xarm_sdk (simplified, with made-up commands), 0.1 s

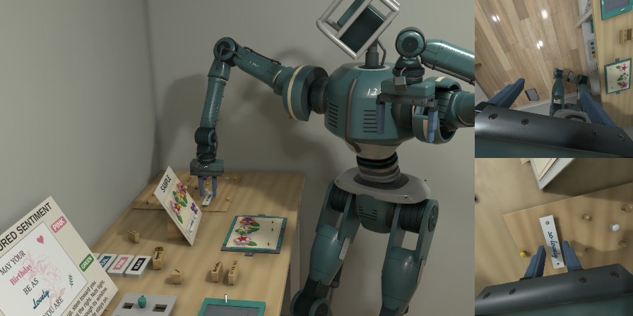R 208 -519 37, 0 -2 -100, 52 -85 2, 33. L 319 240 408, 0 0 -100, 0 -100 0, 110. Base. Camera 1506 762 790, -71 -62 -33, -65 76 -4
right.set_servo_cartesian([208.4, -519.4, 37.3, 179.0, 0.6, 31.4])
right.set_gripper_position(256)
left.set_servo_cartesian([318.5, 239.7, 407.8, 179.9, 0.0, 0.1])
left.set_gripper_position(850)
base.move(0.0, 0.0, 0.0)

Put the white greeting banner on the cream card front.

right.set_servo_cartesian([208.2, -518.4, 27.9, 179.0, 0.6, 31.4])
left.set_servo_cartesian([318.7, 239.1, 408.0, 180.0, 0.0, 0.1])
base.move(0.0, 0.2, 0.0)
